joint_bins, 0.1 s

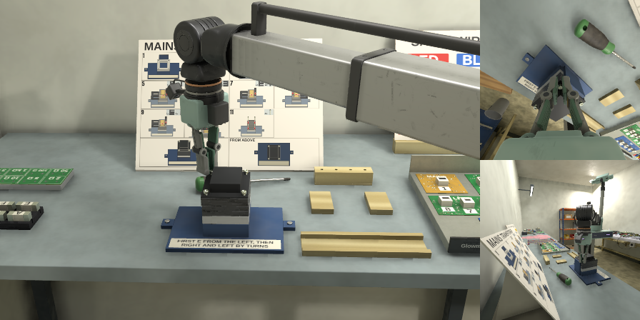R joints 42 92 199 199 0 -92 1, 682 -579 104, 0 0 -100, -69 -73 0, 8. Torso joints 608. Base. Camera 566 285 505, 6 -91 -41, -100 -6 -2

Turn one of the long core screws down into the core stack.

128 128 128 128 128 128 172 0 128 128 128 128
